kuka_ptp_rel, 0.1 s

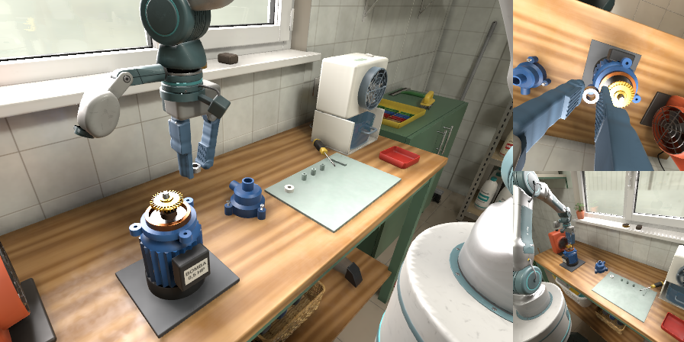R joints -52 25 101 0 53 29, 363 427 261, 0 1 -100, -39 92 1, 22. Torso joints 271. Base. Camera -127 487 539, 81 -31 -50, -35 -94 3

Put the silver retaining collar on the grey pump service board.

PTP_REL {A1 2.09, A2 -1.44, A3 2.73, A4 -0.01, A5 -1.30, A6 -2.07}
GRIP(0.0)
